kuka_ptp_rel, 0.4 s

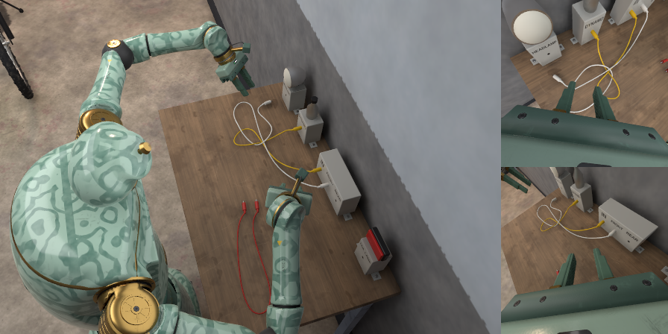R joints 73 27 -59 109 -139 79 -10, 532 19 186, 36 65 -67, 87 -50 -2, 34. L joints 75 79 -64 86 -91 74 -66, 544 453 140, 42 -42 -81, -71 -70 -1, 34. Torso joints 276. Base. Camera 241 -530 1226, 17 52 -84, 95 -30 0

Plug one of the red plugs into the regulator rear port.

R: PTP_REL {A1 -1.11, A2 -7.34, A3 -8.55, A4 -4.49, A5 -0.85, A6 -0.14, A7 -4.38}
